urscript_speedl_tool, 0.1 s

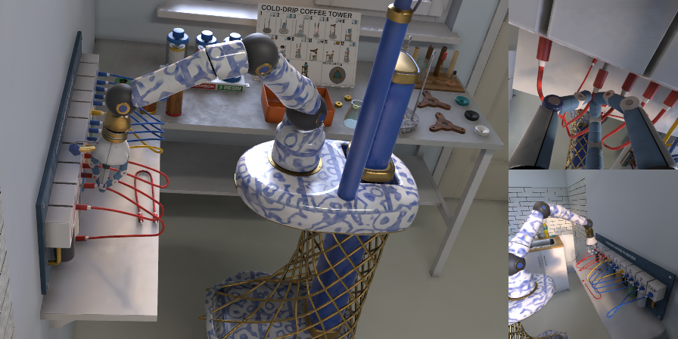R -220 1061 1300, -15 99 -1, 5 2 100, 2, tips 0 -11 145, 7 5 144, -4 6 142. Base. Camera 1253, 9 59 80, 99 -14 0

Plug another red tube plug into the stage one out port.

speedl(in_tool([0.005, -0.006, 0.004, 0.00, 0.00, 0.00]), a=5)
rq_move(255)
set_thumb([0.000, 0.000, 0.000])
set_index([0.000, 0.000, 0.000])
set_middle([0.000, 0.000, 0.000])
set_base([0.000, 0.000, 0.00])
